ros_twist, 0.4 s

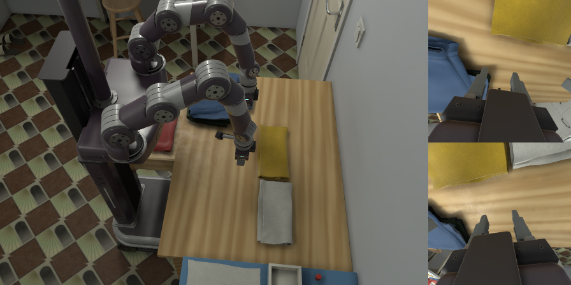R 438 -59 929, -1 17 -98, -1 -98 -17, 53. L 443 160 929, -1 -17 -99, 0 -99 17, 53. Base. Camera 414 -830 2140, -6 56 -83, 100 9 -1

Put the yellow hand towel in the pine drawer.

right_twist: {linear: {x: 0.167, y: 0.005, z: -0.041}, angular: {x: 0.00, y: 0.00, z: 0.00}}
right_gripper: {position: 0.053}
left_twist: {linear: {x: 0.169, y: 0.007, z: -0.043}, angular: {x: -0.02, y: 0.00, z: 0.00}}
left_gripper: {position: 0.053}
cmd_vel: {linear: {x: 0.000, y: 0.000}, angular: {z: 0.000}}
